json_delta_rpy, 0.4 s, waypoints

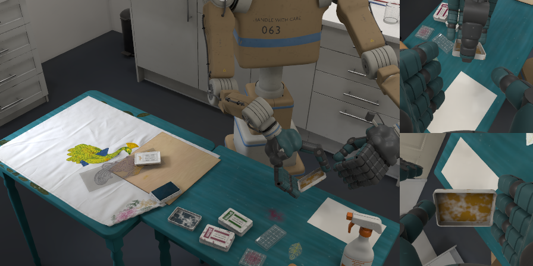R 662 -59 166, 36 57 -74, -5 -78 -63, 91, tips 0 -61 180, 43 55 184, 14 55 184, -14 55 184, -43 55 184. L 680 48 211, -7 -78 -63, -98 18 -12, 76, tips 0 53 180, 43 -50 184, 14 -50 184, -14 -50 184, -43 -50 184. Camera 1686 -539 1147, -79 11 -60, 14 99 -1

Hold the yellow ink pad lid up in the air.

{"right": {"position": {"x": 0.1, "y": -0.3, "z": -0.4}, "grip": 0.48, "thumb": {"thumb_x": 0.0, "thumb_y": 9.0, "thumb_z": 0.1}, "index": {"index_x": 0.0, "index_y": -3.7, "index_z": 0.0}, "middle": {"middle_x": 0.0, "middle_y": -3.7, "middle_z": 0.0}, "ring": {"ring_x": 0.0, "ring_y": -3.7, "ring_z": 0.0}, "little": {"little_x": 0.0, "little_y": -3.7, "little_z": 0.0}}, "left": {"position": {"x": -10.9, "y": -78.8, "z": -60.2}, "rotation": {"roll": 0.6, "pitch": -0.8, "yaw": 0.4}, "thumb": {"thumb_x": 0.0, "thumb_y": 0.0, "thumb_z": 0.3}, "index": {"index_x": 0.0, "index_y": -0.1, "index_z": 0.1}, "middle": {"middle_x": 0.0, "middle_y": -0.1, "middle_z": 0.1}, "ring": {"ring_x": 0.0, "ring_y": -0.1, "ring_z": 0.1}, "little": {"little_x": 0.0, "little_y": -0.1, "little_z": 0.1}}}
